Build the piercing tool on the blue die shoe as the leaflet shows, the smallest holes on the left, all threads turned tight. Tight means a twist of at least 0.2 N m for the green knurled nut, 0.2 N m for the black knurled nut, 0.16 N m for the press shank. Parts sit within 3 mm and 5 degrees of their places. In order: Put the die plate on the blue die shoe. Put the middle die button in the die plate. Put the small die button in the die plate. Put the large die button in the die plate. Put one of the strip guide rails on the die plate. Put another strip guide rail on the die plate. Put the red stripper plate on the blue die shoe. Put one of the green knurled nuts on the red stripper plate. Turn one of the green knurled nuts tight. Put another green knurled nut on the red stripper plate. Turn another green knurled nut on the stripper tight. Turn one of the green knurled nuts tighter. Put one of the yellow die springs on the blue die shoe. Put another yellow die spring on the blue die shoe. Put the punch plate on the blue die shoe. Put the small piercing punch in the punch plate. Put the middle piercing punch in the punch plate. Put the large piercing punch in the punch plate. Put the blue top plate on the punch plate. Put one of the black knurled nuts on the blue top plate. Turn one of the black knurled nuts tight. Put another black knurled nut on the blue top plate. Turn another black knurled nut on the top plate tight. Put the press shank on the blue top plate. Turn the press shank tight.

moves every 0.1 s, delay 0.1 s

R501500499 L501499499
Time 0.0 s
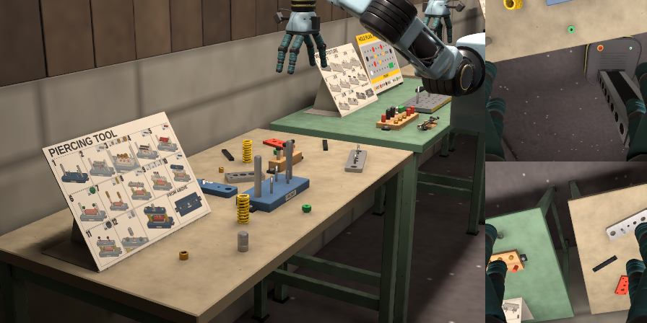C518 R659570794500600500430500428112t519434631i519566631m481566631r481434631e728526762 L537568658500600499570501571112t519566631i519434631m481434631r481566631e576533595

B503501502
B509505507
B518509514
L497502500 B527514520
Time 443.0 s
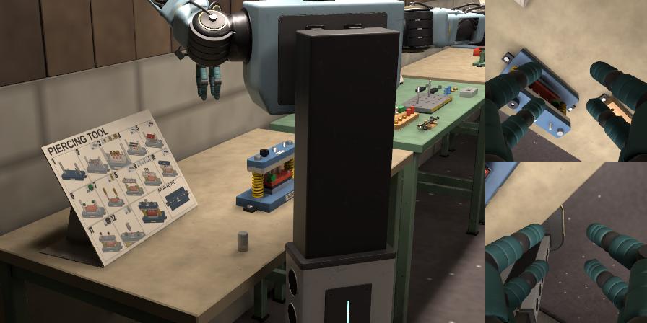C518 R579594696500600500597500525034t519475631i519525631m481525631r481475631e649546668 L475594700500600500480500598039t519527631i519472631m481473631r481527631e442507638

hold
L499499499
hold
hold
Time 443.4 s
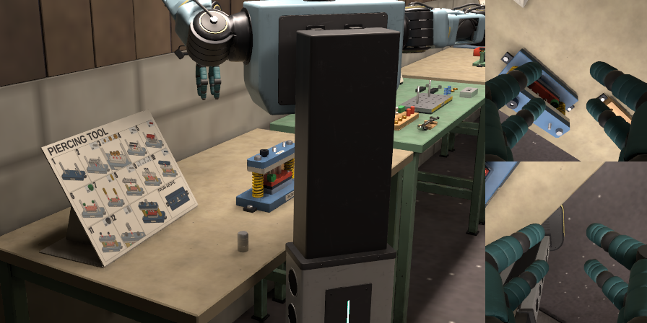C518 R579594696500600500597500525034t519475631i519525631m481525631r481475631e649546668 L474594701500600500479500598039t519527631i519472631m481473631r481527631e448502638

hold
L499492499
L496485500500498500500e491503495
L484480503500494500500e481509492
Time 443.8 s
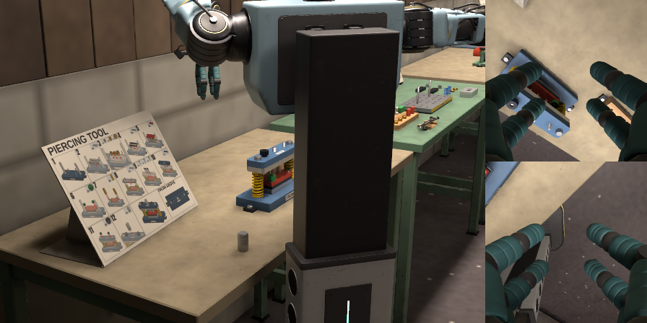C518 R579594696500600500597500525034t519475631i519525631m481525631r481475631e649546668 L474593701500600500479500598039t519527631i519472631m481473631r481527631e448502638

L469481505500489500500e473517491
L450487507500481500500e465526489
L435493507500475500500e461534488
L426498504500469500500e461538485
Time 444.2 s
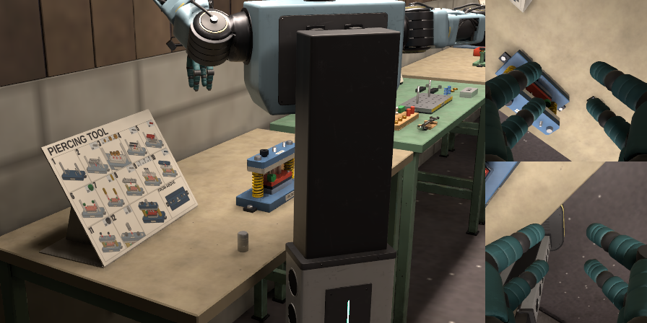C518 R579594696500600500597500525034t519475631i519525631m481525631r481475631e649546668 L467587702500600500469500595039t519527631i519472631m481473631r481527631e441506635

L423500499500465500500e465537483
L425500492500463501500e468536480
L427502486500462501500e472533478
L429509479499462501500e474533476
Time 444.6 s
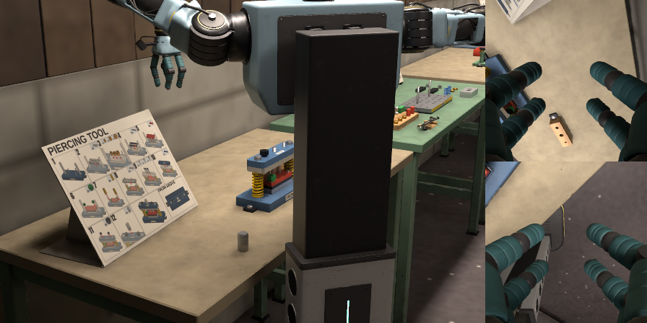C518 R578594696500600500597500525034t519475631i519525631m481525631r481475631e649546668 L443587704501600500438500578039t519527631i519472631m481473631r481527631e428517629

L430520473499461501500e477531473
L432535467499462501500e480528472
L434548462500462501500e481532470
L439556457500466501500
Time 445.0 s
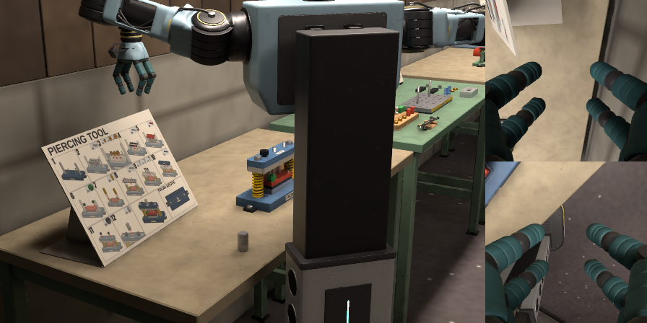C518 R578594696500600500597500525034t519475631i519525631m481525631r481475631e649546668 L423590698501600500413501550039t519527631i519472631m481473631r481527631e420527620

L444560454500470501500
L456562459500477501500
L469562468500484501500
L484562481500491501500
